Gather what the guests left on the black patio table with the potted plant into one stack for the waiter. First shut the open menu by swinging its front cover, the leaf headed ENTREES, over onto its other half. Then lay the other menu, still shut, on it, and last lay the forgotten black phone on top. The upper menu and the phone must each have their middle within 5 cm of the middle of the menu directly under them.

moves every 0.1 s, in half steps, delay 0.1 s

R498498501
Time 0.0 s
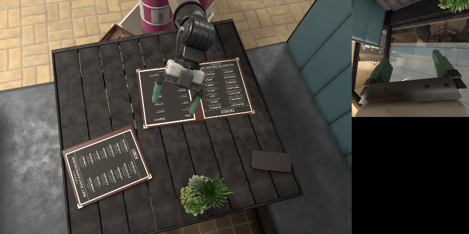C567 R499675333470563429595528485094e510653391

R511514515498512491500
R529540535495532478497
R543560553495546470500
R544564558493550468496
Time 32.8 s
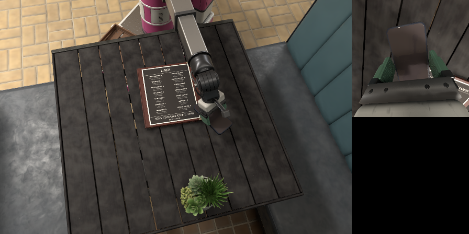C567 R542769369525592470422500437079e523725408

R407498565502534500500
R409498565500532500500
R407496565500532500500
R407496565500532502500
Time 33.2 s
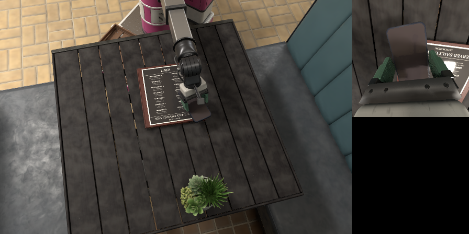C567 R522769382517592465409501458079e509726424

R411502563500530502500
R419512557500526500500
R436530545500518500500
R458546529500508500500
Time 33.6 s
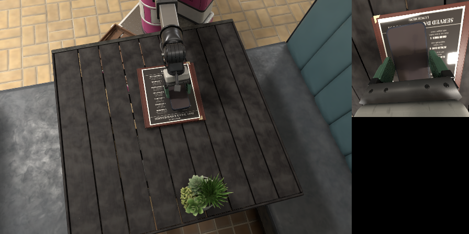C567 R504771395509592462402500478079e497727439

R480542516
R493524504
R498508501
hold
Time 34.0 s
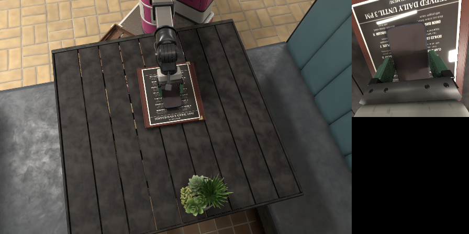C567 R499779399507592462402500482079e493735443

hold
R500496500
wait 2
R498498500500502500515
hold
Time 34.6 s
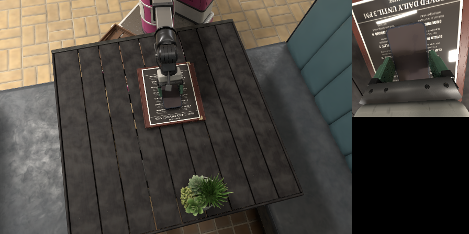C567 R499779399507592462402500482079e493735443

R498498500500500500500
hold
R499478504
R499440506
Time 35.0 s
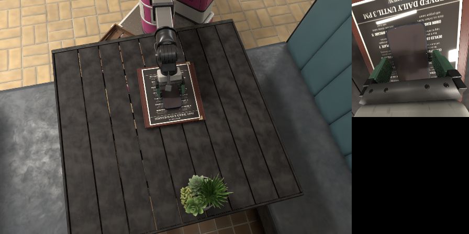C567 R499779399507592462402500482094e493735443

R495412519
R492404541
R492408562
R492410570
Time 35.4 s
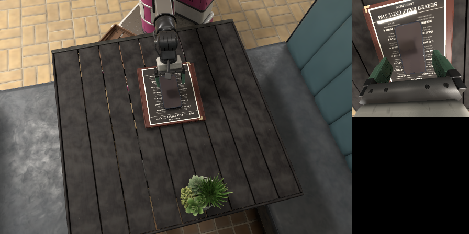C567 R498762405507592462402500482094e492722447

R493430556
R495464530
hold
hold
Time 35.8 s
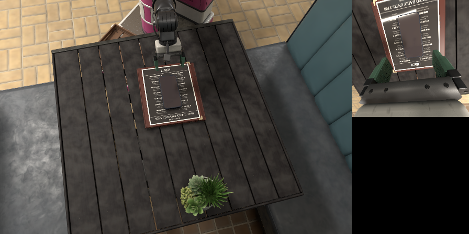C567 R497750414507592462402500482094e491711457

hold
hold
hold
hold
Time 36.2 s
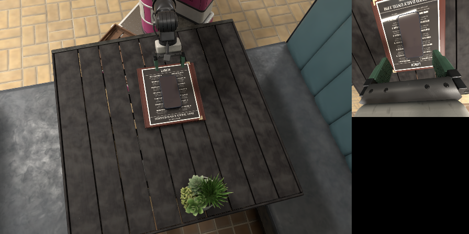C567 R497751414507592462402500482094e491711457

hold
hold
hold
hold
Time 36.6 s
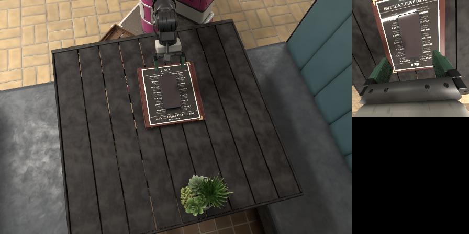C567 R497751414507592462402500482094e491711457

hold
hold
hold
hold
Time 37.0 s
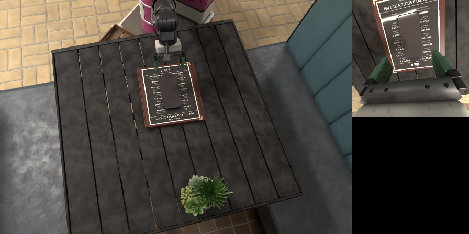C567 R497751414507592462402500482094e491711457

hold
hold
hold
hold
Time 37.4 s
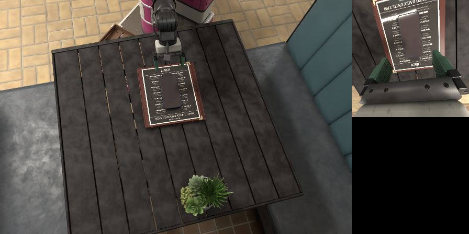C567 R497751414507592462402500482094e491711457

done
